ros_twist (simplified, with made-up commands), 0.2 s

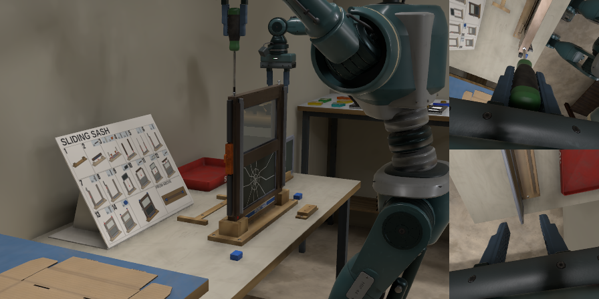R 489 -440 314, -1 -1 -100, 100 3 -1, 44. L 367 133 522, 0 0 -100, -98 -22 0, 29. Base. Camera -308 1478 558, 45 -87 -21, -89 -46 0

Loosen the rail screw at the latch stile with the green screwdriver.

right_twist: {linear: {x: 0.000, y: 0.000, z: 0.000}, angular: {x: 0.00, y: 0.00, z: 0.00}}
right_gripper: {position: 0.044}
left_twist: {linear: {x: 0.003, y: 0.003, z: 0.001}, angular: {x: -0.01, y: -0.01, z: 2.20}}
left_gripper: {position: 0.000}
cmd_vel: {linear: {x: 0.000, y: 0.000}, angular: {z: 0.00}}
